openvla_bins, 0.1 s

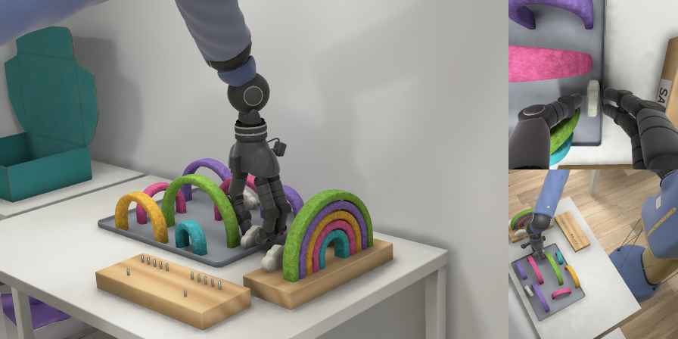R 5 113 1610, 6 96 28, 66 17 -73, 34, tips 0 -29 177, 15 27 178, -15 27 178. Camera 1389, -6 -96 -27

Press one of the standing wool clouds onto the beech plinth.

128 128 128 128 128 128 42 128 128 128 128 128 128 128 128 128
